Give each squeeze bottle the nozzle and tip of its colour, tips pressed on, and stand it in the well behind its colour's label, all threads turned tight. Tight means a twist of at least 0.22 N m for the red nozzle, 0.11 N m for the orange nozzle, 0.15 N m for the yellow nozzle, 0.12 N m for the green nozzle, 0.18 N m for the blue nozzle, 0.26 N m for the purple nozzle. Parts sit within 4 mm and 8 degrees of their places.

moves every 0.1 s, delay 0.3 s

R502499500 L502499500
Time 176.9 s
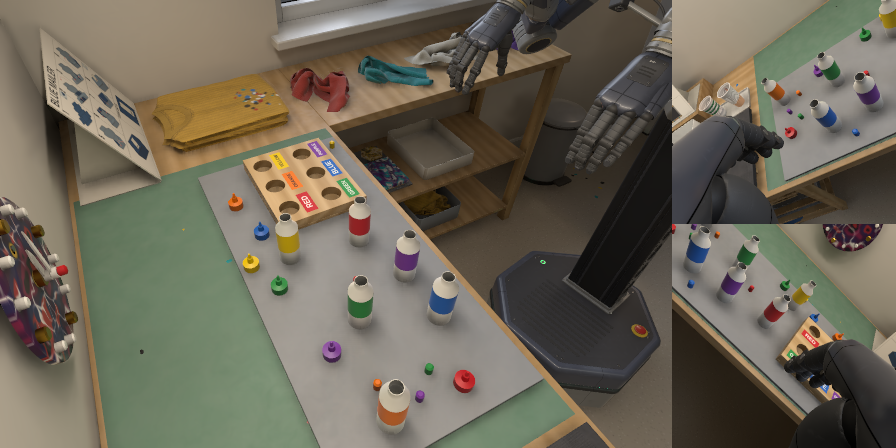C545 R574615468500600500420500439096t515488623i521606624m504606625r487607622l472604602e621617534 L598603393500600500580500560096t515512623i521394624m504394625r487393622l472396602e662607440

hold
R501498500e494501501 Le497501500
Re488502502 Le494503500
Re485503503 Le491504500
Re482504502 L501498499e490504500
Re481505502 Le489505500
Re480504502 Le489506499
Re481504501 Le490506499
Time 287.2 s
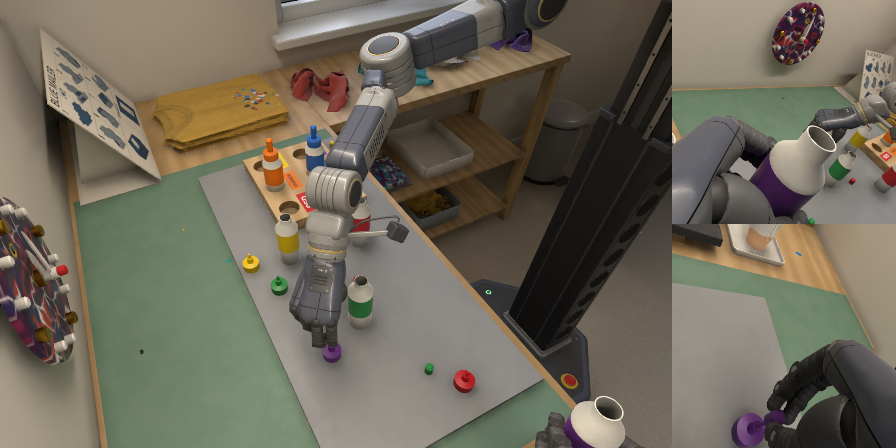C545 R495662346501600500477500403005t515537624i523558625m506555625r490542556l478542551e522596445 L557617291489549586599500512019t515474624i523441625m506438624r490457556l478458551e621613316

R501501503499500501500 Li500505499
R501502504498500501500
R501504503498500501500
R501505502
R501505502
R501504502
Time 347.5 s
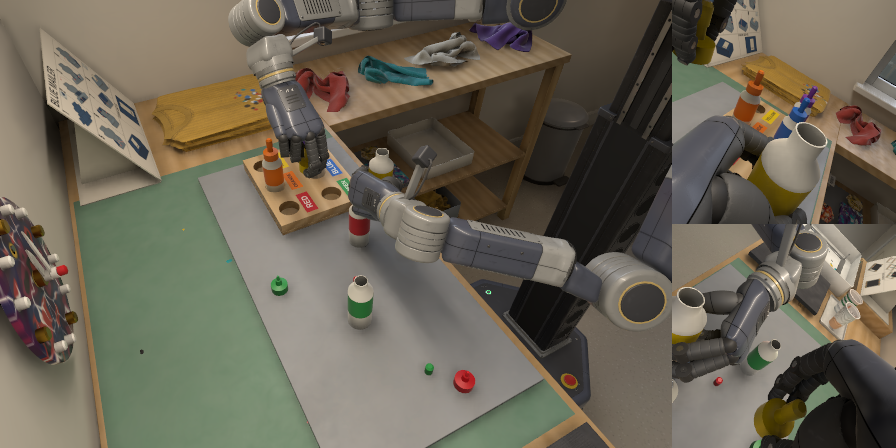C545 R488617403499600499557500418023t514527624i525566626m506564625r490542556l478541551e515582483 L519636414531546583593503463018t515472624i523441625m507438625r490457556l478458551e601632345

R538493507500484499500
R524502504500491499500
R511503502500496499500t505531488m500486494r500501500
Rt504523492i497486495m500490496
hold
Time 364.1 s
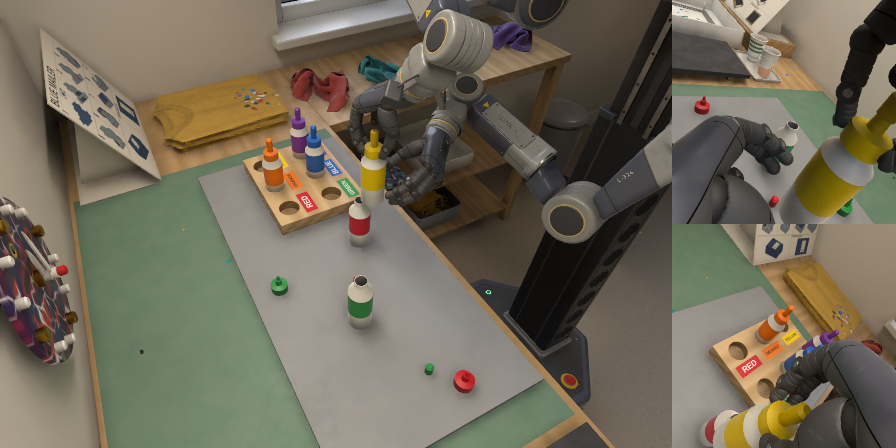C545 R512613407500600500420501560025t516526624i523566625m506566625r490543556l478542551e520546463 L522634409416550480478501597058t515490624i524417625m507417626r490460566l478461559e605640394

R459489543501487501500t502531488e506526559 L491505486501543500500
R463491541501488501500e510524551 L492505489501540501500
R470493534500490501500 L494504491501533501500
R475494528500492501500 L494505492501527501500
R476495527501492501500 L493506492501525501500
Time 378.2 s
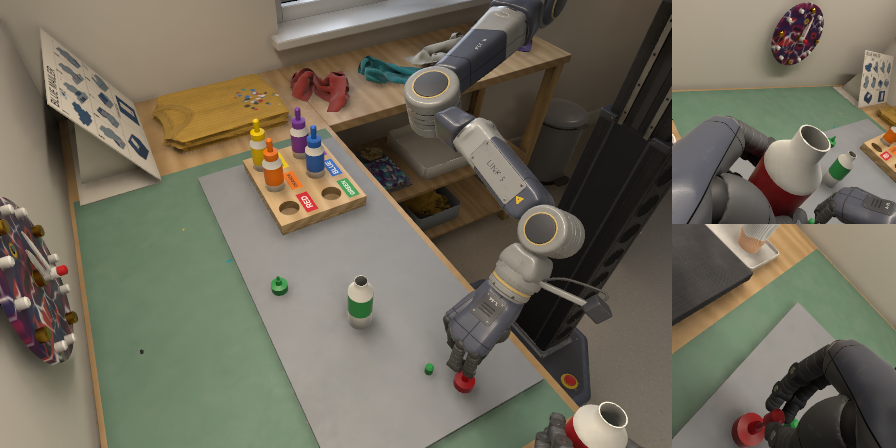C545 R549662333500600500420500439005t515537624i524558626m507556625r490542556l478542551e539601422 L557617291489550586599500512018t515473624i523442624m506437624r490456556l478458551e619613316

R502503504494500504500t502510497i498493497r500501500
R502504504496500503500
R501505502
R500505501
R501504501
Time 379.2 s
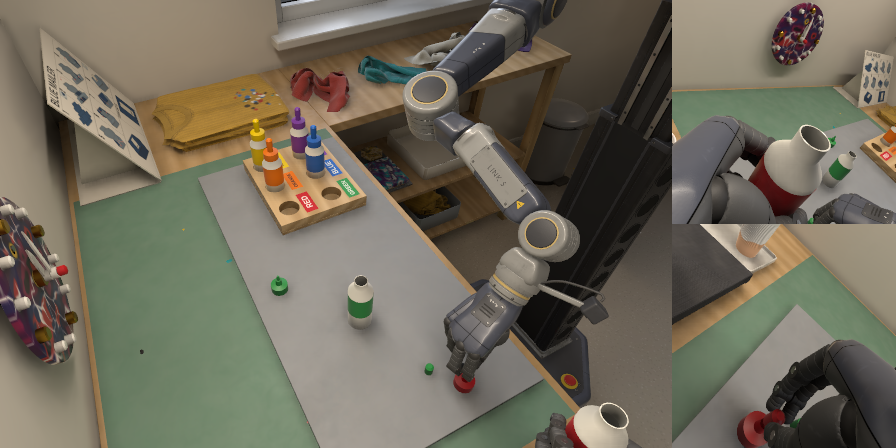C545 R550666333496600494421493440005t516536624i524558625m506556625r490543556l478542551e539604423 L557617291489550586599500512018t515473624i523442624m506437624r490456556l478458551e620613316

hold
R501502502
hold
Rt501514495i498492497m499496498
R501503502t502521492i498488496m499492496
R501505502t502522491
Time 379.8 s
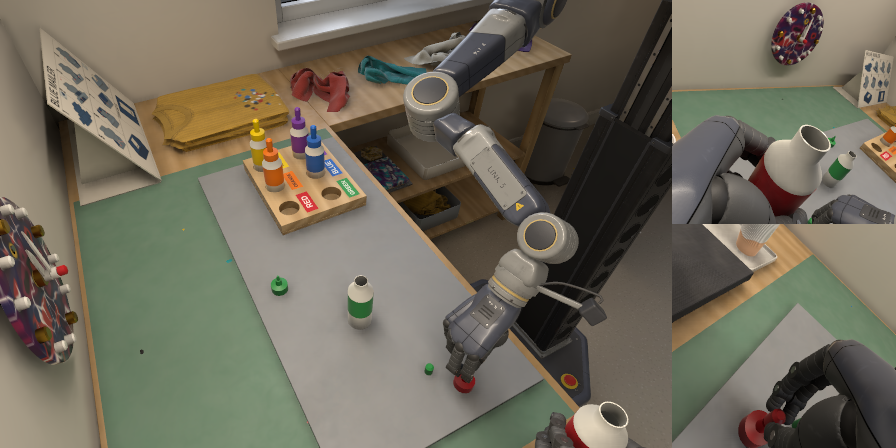C545 R550666333496600494421493440005t516536624i524558625m506555625r490543556l478542551e540604424 L557617291489550586599500512018t515473624i523442624m506437624r490456556l478458551e619613316

R500506502i498487495
R500506502t503520492
R500507501e502499497
R500508501
R500508501
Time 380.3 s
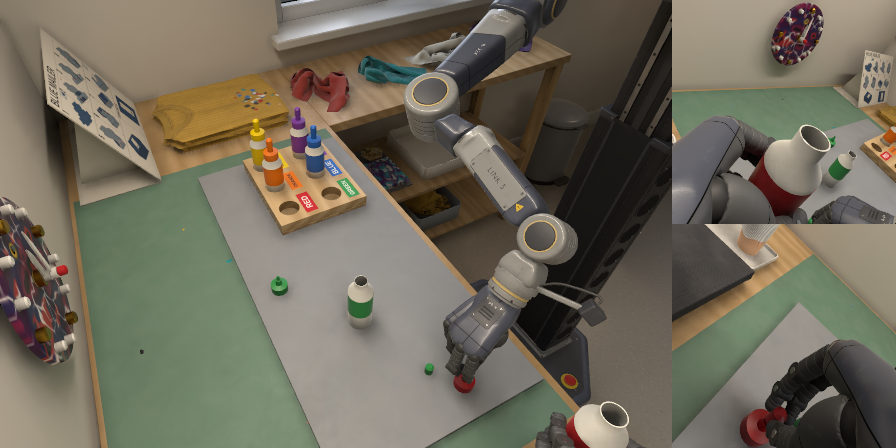C545 R550667333496600494421493439002t515539623i525558625m506554624r490543556l478542551e540605424 L557617291489550586599500512018t515473624i523442624m506437624r490456556l478458551e619613316

R500509502
hold
R500504501i496488495m500496498
R500501501
R500498502
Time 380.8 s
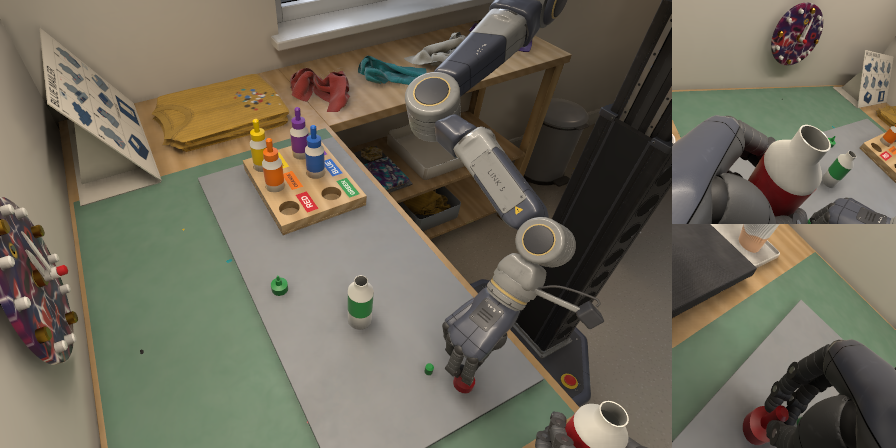C545 R550669333496600494421493439000t515539623i525556625m505552623r490543556l478542551e540605423 L557617291489550586599500512018t515473624i523442624m506437624r490456556l478458551e619613316

hold
R500499501
hold
Ri496485494m500496498
Rt503517493i496486494
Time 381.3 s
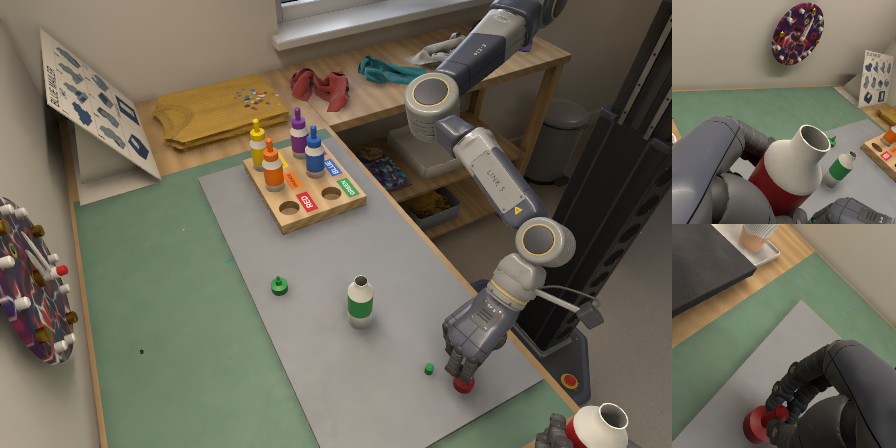C545 R550669333496600494421494439001t515540623i524558625m505553623r490543556l478542551e540605423 L557617291489550586599500512018t515473624i523442624m506437624r490456556l478458551e619613316

Rt501508497i498493497m500498499
Rt499500500i501500500m500501500
Rt500498500i501501500m500502500
Rt500497500i500502500m500503500
Rt500497500i500503500m500504500
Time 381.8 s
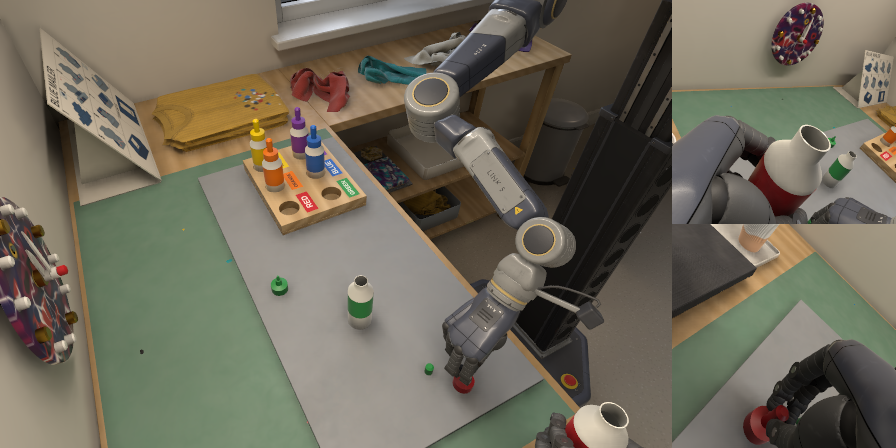C545 R550669333496600494421494439001t515539623i524559625m505552623r490543556l478542551e540605423 L557617291489550586599500512018t515473624i523442624m506437624r490456556l478458551e620613316

Rt500491500i500508499m500511501r500499502l500499502
Rt500483501i500517499m501523502r500497504l500499503
Ri500517499m501524502r500498506l501498506
Ri498511500m501517501r500499504l500499504
Rt500496500i499500500m501502500l500500503
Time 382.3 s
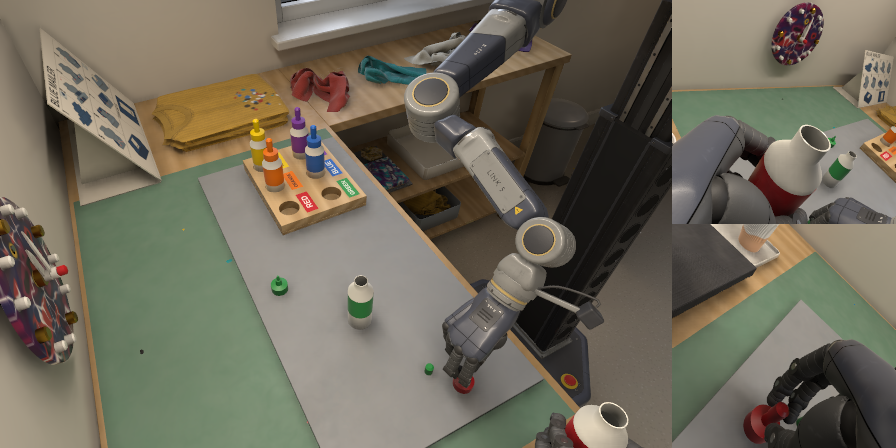C545 R550669333496600494421494440012t515534624i525564625m505558623r490543556l478542551e540605423 L557617291489550586599500512018t515473624i523442624m506437624r490456556l478458551e620613316

Ri499496501m500496500r500500502l500500502
Rm500495500
R500504501501500499500t500499500i500498500m500497500r500500502
R499511499504500497500r500500502l501500501 Lt499487496i499505498
R499515499505500497500r500500502
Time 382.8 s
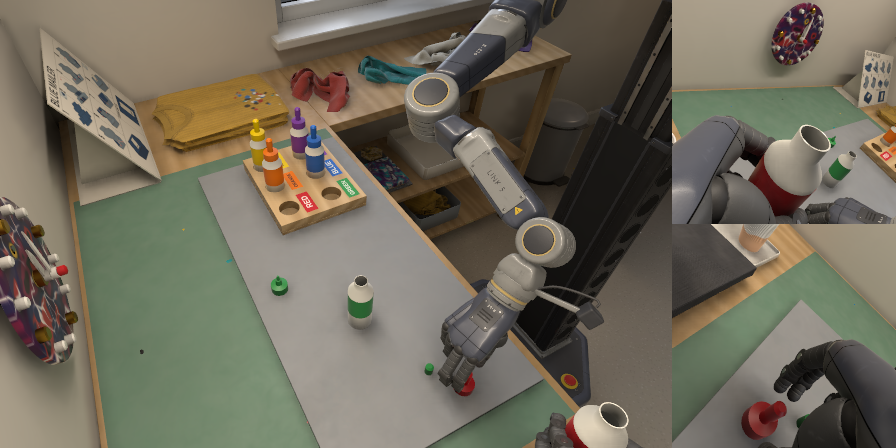C545 R550669333496600494421494440044t515519624i524578625m506578625r490540562l478540557e540605423 L557617291489550586599500512018t515473624i523442624m506437624r490456556l478458551e620613316

R499513500
R500508501501500499500r500500501l500499501
R500503502
hold
hold
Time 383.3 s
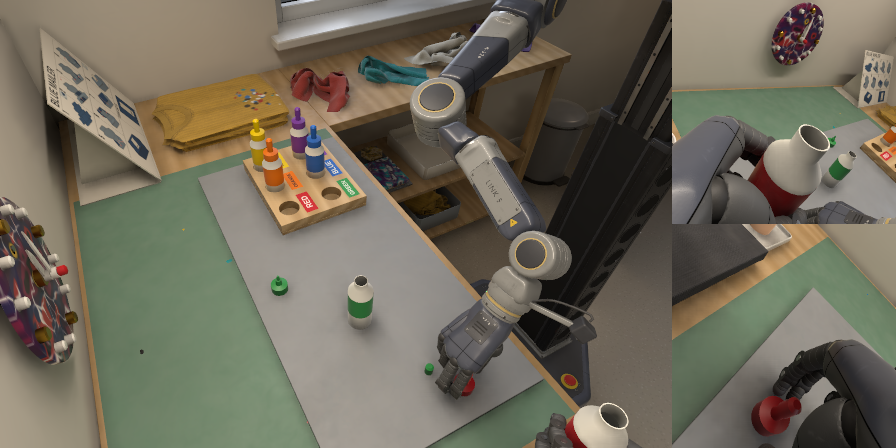C545 R549675332500600500421500439042t515518624i524576625m506575625r490540565l479540559e543606422 L557617291489550586599500512018t515472623i523442624m506437624r489456556l478458551e620613316

Rt500501500
R500499499t500505500i500496500m500495500
R500499497
Rt500504500i500496500m500495500
R501499500t500504500i500496500m500495500
Rt500504500i500496500m500495500
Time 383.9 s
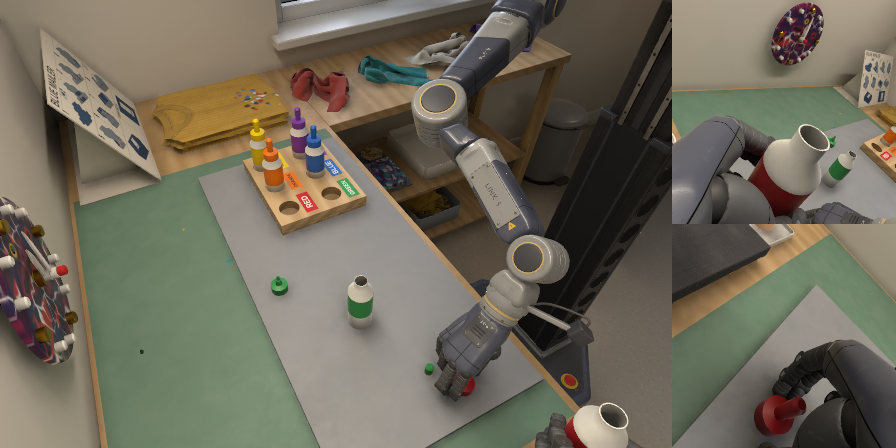C545 R549675332500600500420500439037t515521624i524574625m506573625r490540566l478539560e543607421 L557617291489550586599500512018t515472623i523442624m506437624r489456556l478458551e620613316

Rt500504500i500496500m500495500
Rt500499500i500496500m500501500
Rt500501500i500501500m500499500
Rt501514497i499496499m500494498r500500499l500501499
R500497502t502525492i499491497m499488495r500500497l501500497
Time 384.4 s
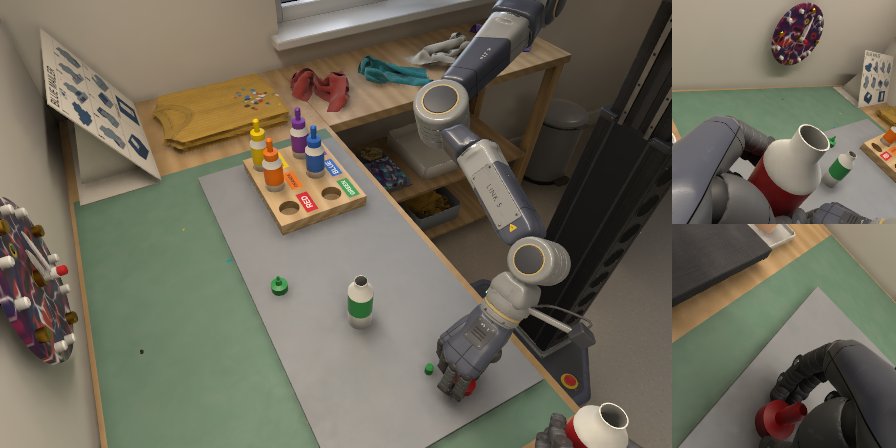C545 R549675331500600500421500439028t515524625i524568625m506567626r490540566l478539560e544606421 L557617291489550586599500512018t515472623i523442624m506437624r489456556l478458551e620613316

R500482502t502521494m499490496l501501497
R500465502t502522493i498489497m499488495r500500497e490484500
R499451504500498500500i498489497r500500497l501500498e485478502
R498444507500496500500t501522493r500500497l500500498e482475505 L500499504
R497441510500494500500t501525491i499487496m500487495r500500497l500500498e481475509 L496501515500501500500
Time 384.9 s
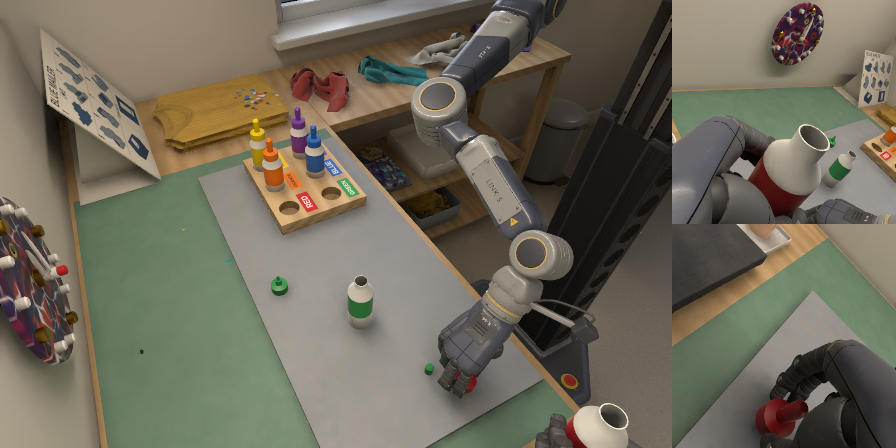C545 R549668331500600500421500439025t516527624i524568625m505566625r490540563l479540557e541603421 L557617291489550586599500512018t515472623i523442624m506437624r489456556l478458551e620613316

R496441513500491500500t502528489i498486496m500486494r500500497l500500498e480476513 L492503527500503500500
R494444518500487500500t502531487i498484495m500484493l500501498e478477519 L489505538500504500500e503520513
R492447523500484500500t502530488r500501498l500501498e477479525 L487505544500505500500e509520513
R490450528500481500500l500501498e476482532 L487505546501506500500e505519515
R488455533500478500500r499501498e476485539 L486506546501506500500e498518518
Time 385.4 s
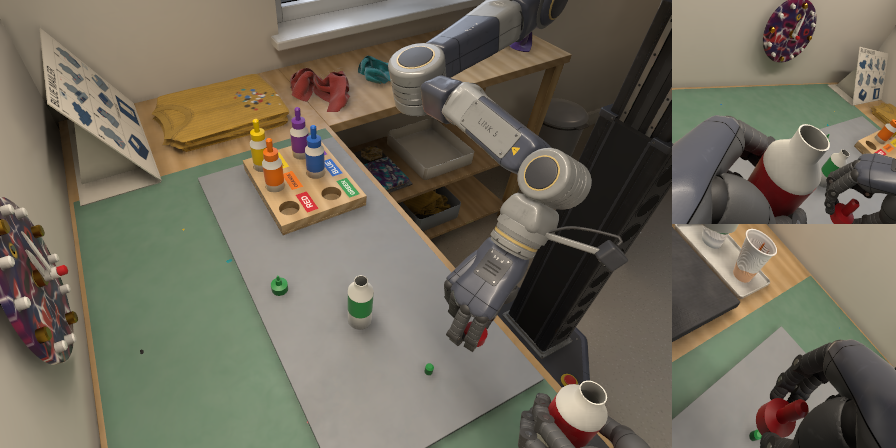C545 R547639336500600500428500430024t516528624i524568625m505566625r490540559l479540554e532592425 L554618299492550586600500509018t515472623i523442624m506437624r489456556l478458551e619617319

R485462537500474499500 L486506546501505500500e495517519
R484468540501472499500 L486506546501505500500e495516519
R484474542500470500500r500502499l500501499 L486506546501505500500e495514518
R483480543500469500500 L486506546501505501500
R483485544500468499500 L487506546501505501500
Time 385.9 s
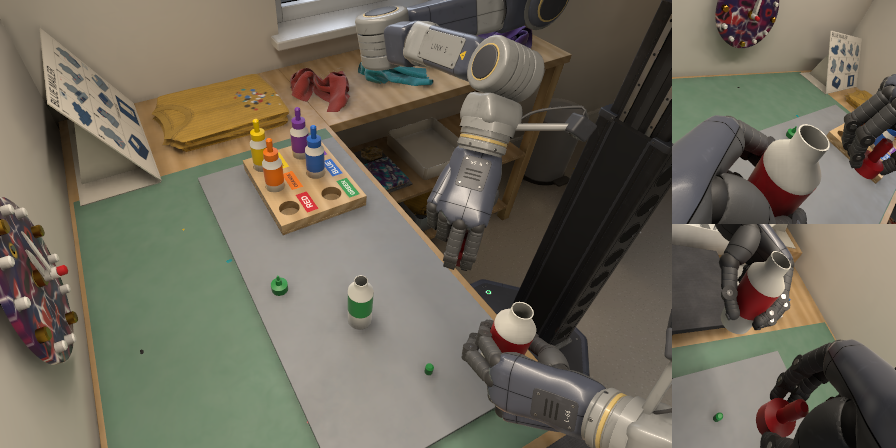C545 R540615353500600500463500407024t516528624i524567625m505566625r490541556l478541551e519583446 L547622324501549587600500499018t515472623i523442624m506437624r489456556l478458551e620628328

R482489545500467499500 L487506545501505500500
R481491546500467500500 L486506545501505500500
R482493546501467500500 L486507546500506500500
R482494545501467499500e502504518 L487507545500505500500
R482495545501467499500e501500513 L487506545501505500500t499488497i500505499m499505497
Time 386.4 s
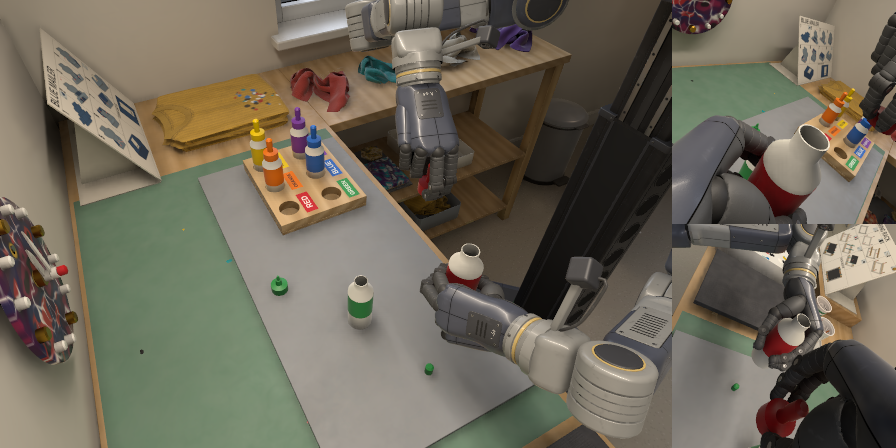C545 R530606377500600499523499403024t516528624i524567625m505566625r490543556l478542550e515587470 L539625349510547588599501489018t515472623i523442624m506437624r489456556l478458551e618636339

R482497545501467500500e500496509 L486506545501505500500
R483501543501469500500t501530488e499488511 L486506545501505500500
R488510531501478499500e500488514 L487506545501505500500
R494517518501487499500e500492509 L487507545501505500500
R498513508501494500500t501527490i498485496m501485494e500496504 L487507545501505500500
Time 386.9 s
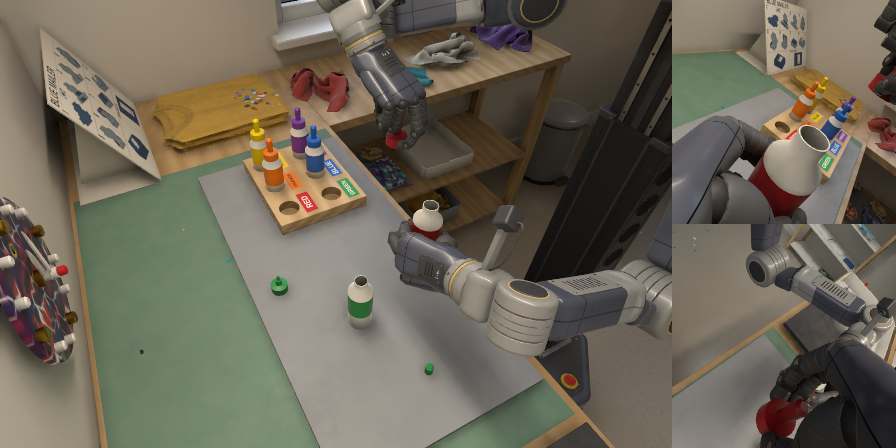C545 R520603402499600499576500435024t516528624i524567625m505566625r490543556l478542550e516589480 L531629374519546587598501478018t515472623i524442624m506436624r489456556l478458551e614639346

Rt501525491i498486496m501486495 L487506544500505500500
R501500500501500500500 L487506544500505500500
L488505542501504500500
L490504535501503500500
L493503526500502501500
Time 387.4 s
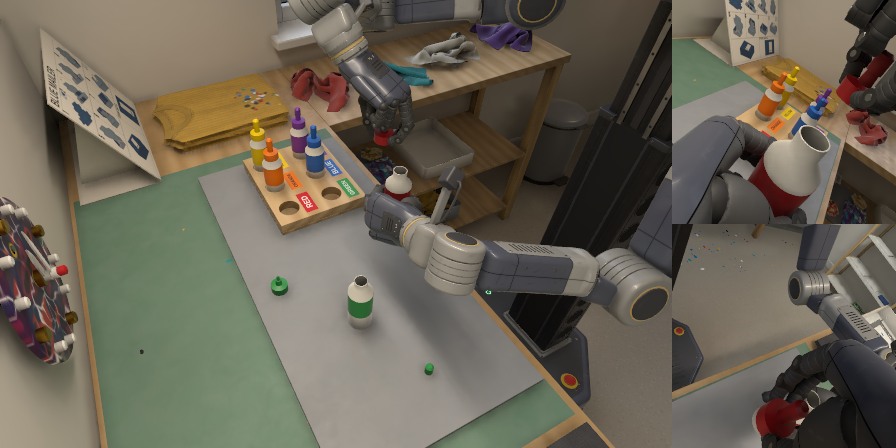C545 R517608409500600500586500449024t514528624i524567625m507567625r490543556l478542550e516585486 L523633399529545584595500468018t515472623i524442624m506436624r489456556l478458551e607638351

L497502514500501501500
hold
hold
Rt503526491m499485494
hold
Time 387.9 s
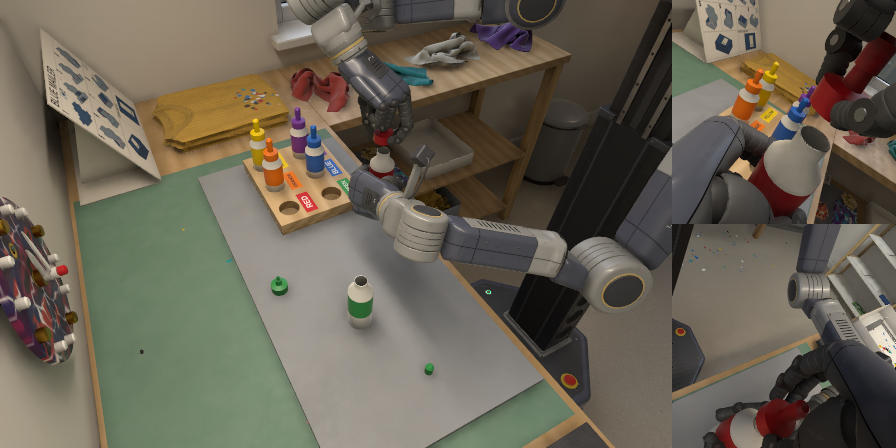C545 R517608410500600500586500449024t514528624i524567625m507567625r490543556l478542550e516585486 L519635414533544583593501463018t515472623i524442624m506436624r489456556l478458551e601636356

hold
R502500499
hold
hold
Rt504526491 Lt500487497i498505498m500505498
